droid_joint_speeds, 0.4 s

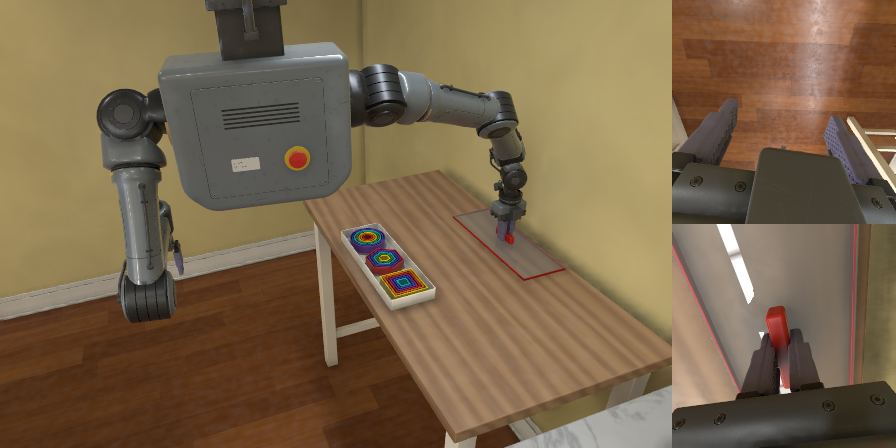R joints 42 71 -89 47 -46 17 -116, 295 -723 884, 0 0 -100, 14 -99 0, 15. L joints -33 2 6 132 27 -101 -30, 231 316 971, 0 0 -100, 0 -100 0, 94. Torso joints 607. Base. Camera -957 14 1753, 85 -13 -51, -18 -98 -5

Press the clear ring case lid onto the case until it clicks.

[0.07, 0.15, 0.03, 0.19, -0.09, -0.07, 0.00, 1.00, 0.00, 0.00, -0.01, 0.00, 0.00, 0.00, 0.01, 0.00, 0.000, 0.000, 0.000, 0.000]
